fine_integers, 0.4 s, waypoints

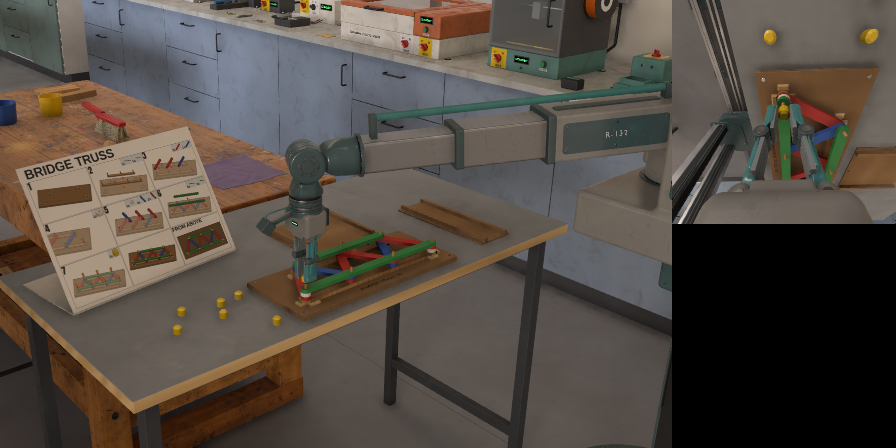R 448 661 79, 0 0 -100, 100 0 0, 15. Base. Camera -697 1589 790, 69 -61 -38, -66 -75 1
44795,66129,7872,22176,22196,35,1486,0,0,0

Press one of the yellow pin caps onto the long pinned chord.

44750,66166,7005,22176,22194,31,0,1,10,0
